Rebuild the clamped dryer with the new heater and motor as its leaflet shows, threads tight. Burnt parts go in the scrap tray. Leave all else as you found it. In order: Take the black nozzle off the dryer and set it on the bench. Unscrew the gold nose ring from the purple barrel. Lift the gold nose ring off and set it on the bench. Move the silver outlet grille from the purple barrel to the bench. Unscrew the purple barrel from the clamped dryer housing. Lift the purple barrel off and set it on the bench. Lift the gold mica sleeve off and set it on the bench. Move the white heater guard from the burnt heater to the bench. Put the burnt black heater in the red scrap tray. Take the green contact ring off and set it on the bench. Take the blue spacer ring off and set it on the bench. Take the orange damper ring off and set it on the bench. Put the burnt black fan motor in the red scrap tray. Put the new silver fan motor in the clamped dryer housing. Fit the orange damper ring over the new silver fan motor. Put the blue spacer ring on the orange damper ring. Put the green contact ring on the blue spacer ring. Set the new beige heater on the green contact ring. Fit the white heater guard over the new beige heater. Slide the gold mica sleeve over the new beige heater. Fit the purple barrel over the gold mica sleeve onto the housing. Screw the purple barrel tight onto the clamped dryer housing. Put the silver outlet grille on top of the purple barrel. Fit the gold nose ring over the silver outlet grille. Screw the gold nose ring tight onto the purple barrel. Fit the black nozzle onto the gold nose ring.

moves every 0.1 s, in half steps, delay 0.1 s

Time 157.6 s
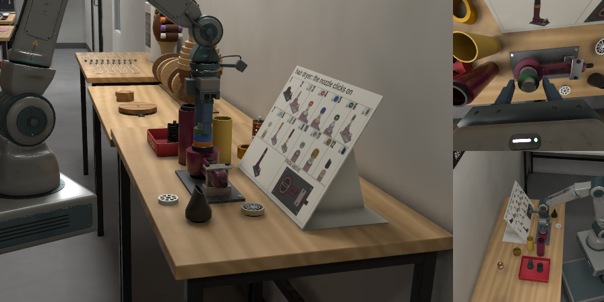C516 R489585602500600500528500404065e415481584

hold
R501486498
R501460498
R504444509501498498500
R511444526502496496497
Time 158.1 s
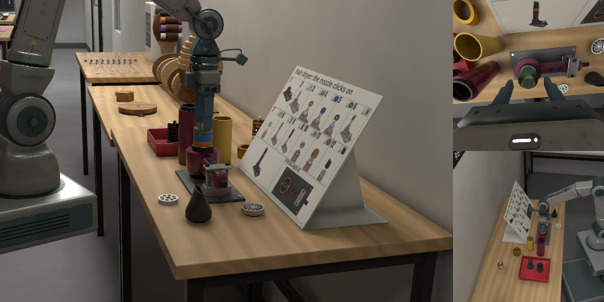C516 R489580602501600500529500404065e414481583

R523458551503494495500
R536476576503494490500
R542492595503494490500
R544504601503492490500
R543510598503492490500
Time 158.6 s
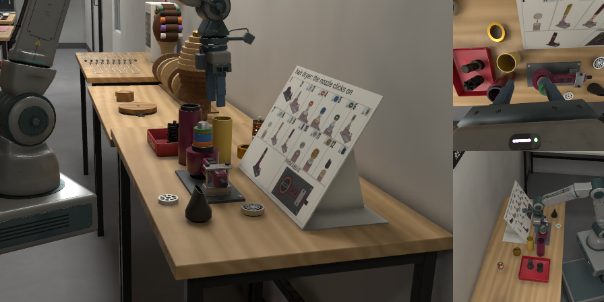C516 R497572621507600502534500406062e416482587

R543514598506492489500
R545518599506492489500
R543520598506492489500
R543522598506492489500
R541524597506492489500
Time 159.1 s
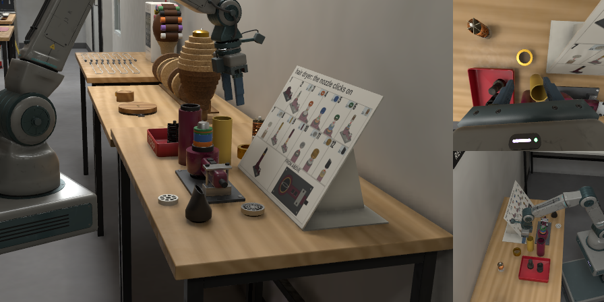C516 R509577647516598507541500409062e426489601

R544526596504492488500
R544528596506492489500
R541528597505492491500
R541528597506492489500
R540530594506492489500
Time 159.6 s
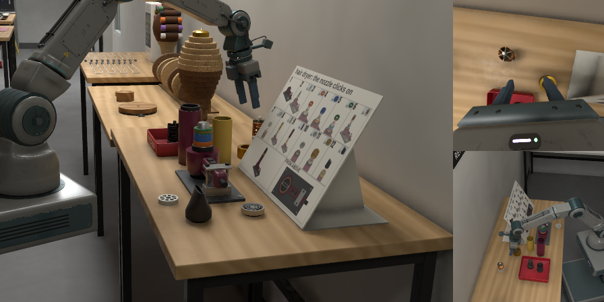C516 R520584674523596512548500412062e436502616

R540530590506492489500
R533528574505494491500
R522522553505496496500
R514512528504498497500
R508504511
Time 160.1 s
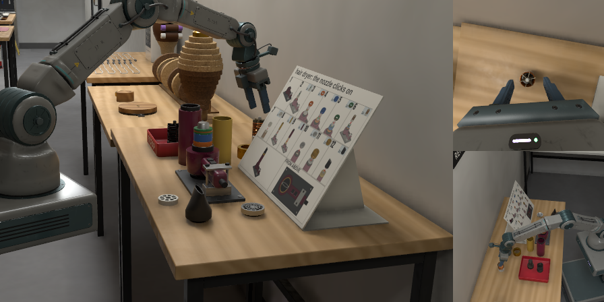C516 R528591693529594518552500415062e444518628

hold
hold
R501500498
hold
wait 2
R498524499
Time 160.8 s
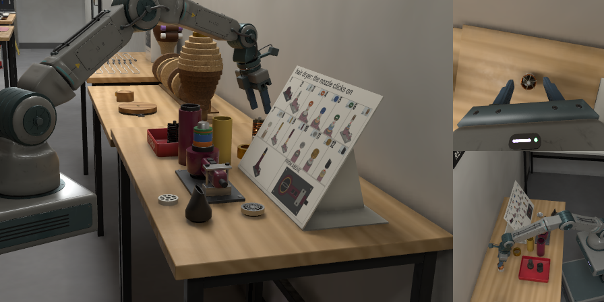C516 R529591694529594518552500415062e445519628

R498552499
R498572499e500520516
R498574499
R498568499
R501554498
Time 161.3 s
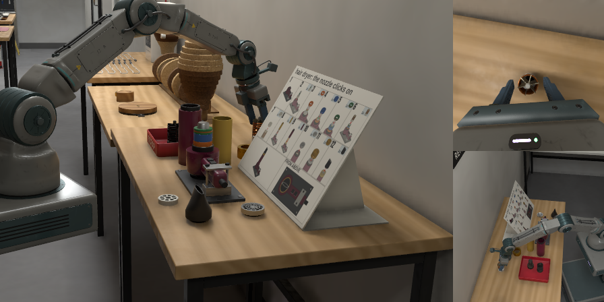C516 R528605694529594518552500415062e446523631

R498534499
R500514500
hold
hold
R498500499500500500475
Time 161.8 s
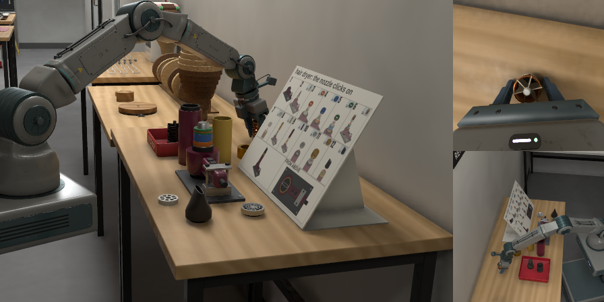C516 R528613694529594518552500415062e447526632

hold
hold
hold
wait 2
R499470497
R498440492
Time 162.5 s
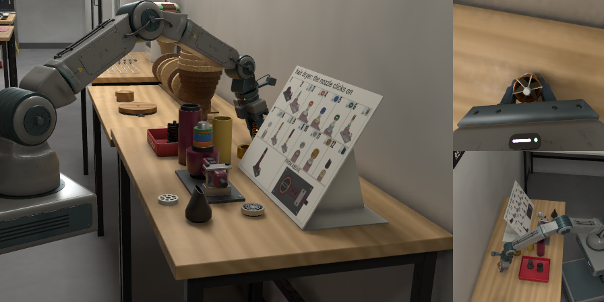C516 R528613694529594518552500415042e447526632

R488420471
R479420450
R471426432
R466438420
R464448415
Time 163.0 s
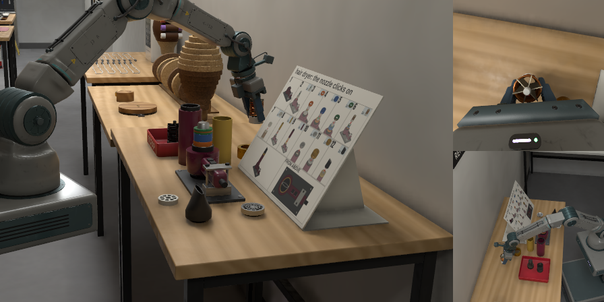C516 R524594684530594518552500415042e440510624

R461454411
R461458408
R461462409
R462466407
R459470408
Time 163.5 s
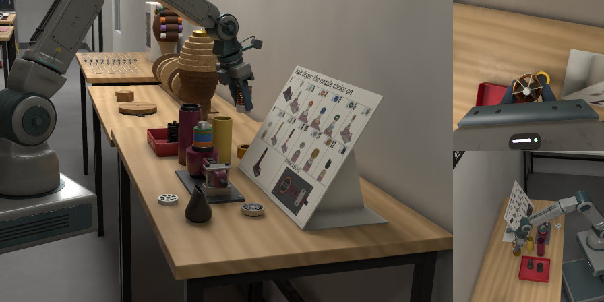C516 R514582660530594518552500415042e428492606

R458474405
R458476405
R460478406
R461480404
R459484403
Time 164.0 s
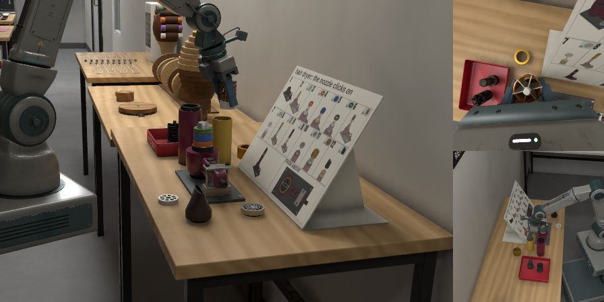C516 R503575634530594518552500415042e414482588

R459486403
R458492405
R461498411
R471508432
R481514456
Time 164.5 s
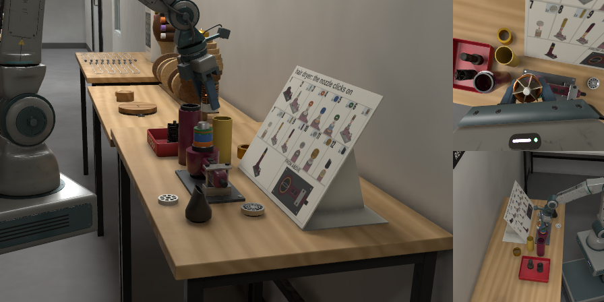C516 R492572608530594518552500415042e400478573

R491512479
R498504492500500500500
hold
hold
hold
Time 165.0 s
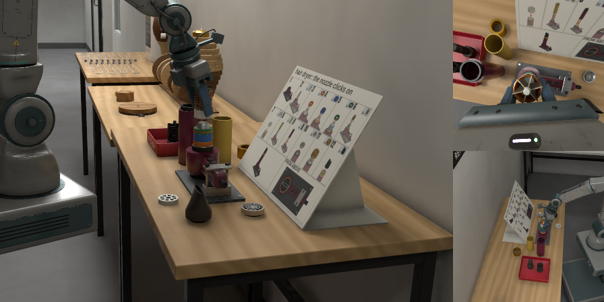C516 R489574602530594518552500415042e397478570

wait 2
R499510502
R501522503
R502524501
R501516498
R498508499
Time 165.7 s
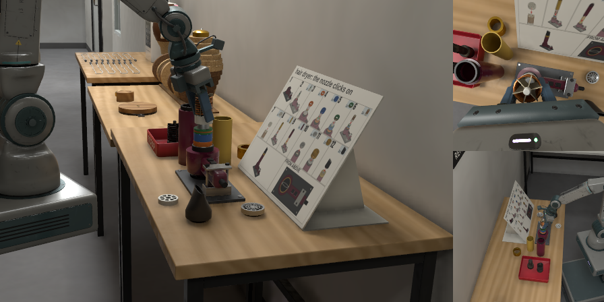C516 R490578602530594518552500415042e399478572

hold
hold
hold
R500504500
R500508500
R500510500
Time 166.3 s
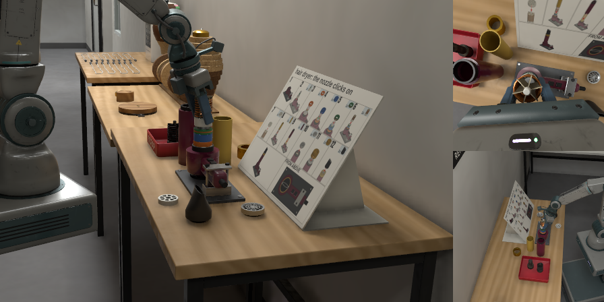C516 R489580602530594518552500415042e400478572

R500508500
R500506500
hold
hold
R500500500
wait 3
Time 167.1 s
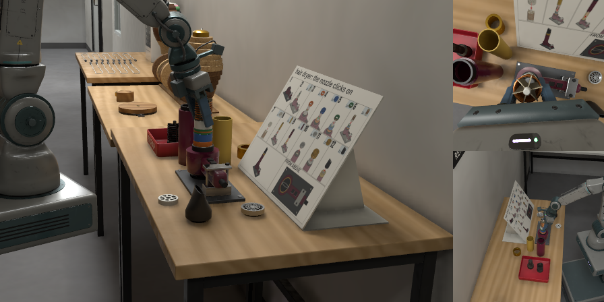C516 R490581602530594518552500415042e401478573

R500500500500500500521
hold
hold
hold
R500490500
R500466500
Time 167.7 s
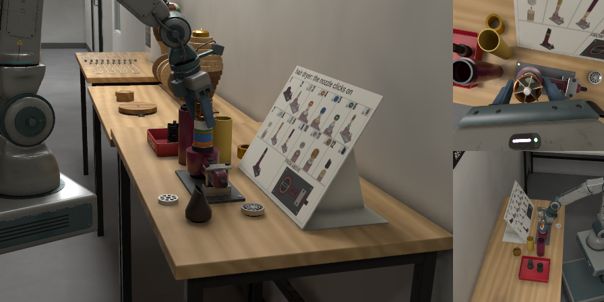C516 R490581602530594518552500415063e401478573

R500442500
R500426500
R501420498
R499422493499502502500
R493436483497504505500
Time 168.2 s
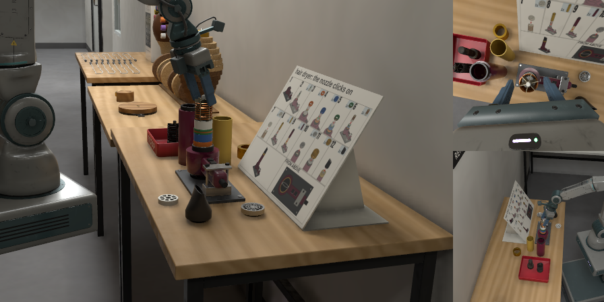C516 R489563602530594518552500415063e392478567

R486460463496506507500
R479490441495506509500
R471520423494508511500
R467544419494510511500
R469560422494510511500
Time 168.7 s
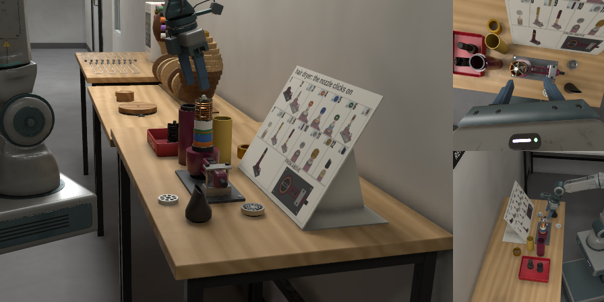C516 R485558590524596513548500412063e388478564

R472570426493510512500
R474578434495510513500
R476582439495508513500
R476586447493508512500
R480590453493510512500
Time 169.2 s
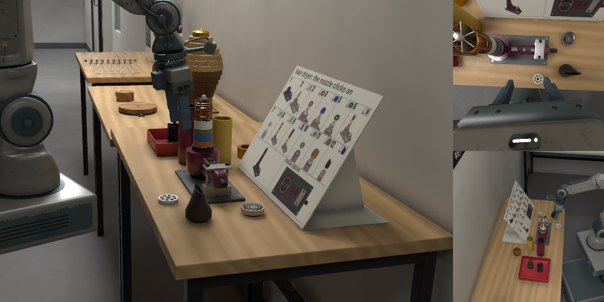C516 R477577571514599507539501408063e392478565

R482592461495510513500
R487592470496510512500
R490586481494510511500
R492570489495506509500
R497548494497504505500
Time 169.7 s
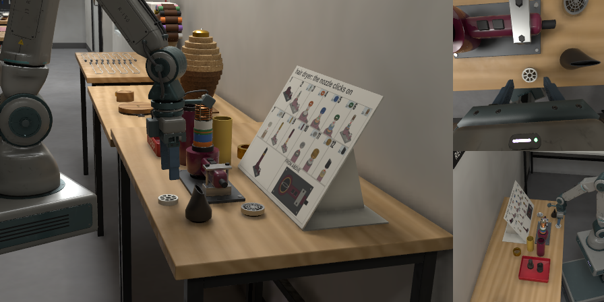C516 R473602561503600501531500405063e412480574

R499526497
R500510500
R500502500500500500500
hold
hold
hold
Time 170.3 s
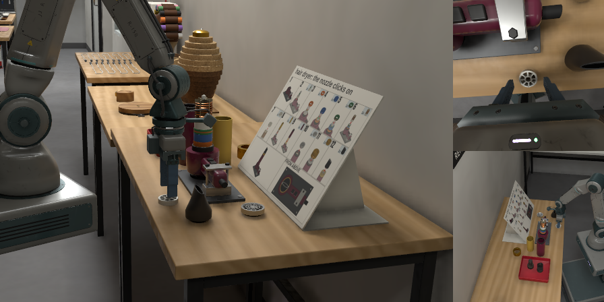C516 R473609560501600500529500404063e420482576

R500518500
R500534500
R500530500
R499514502
hold
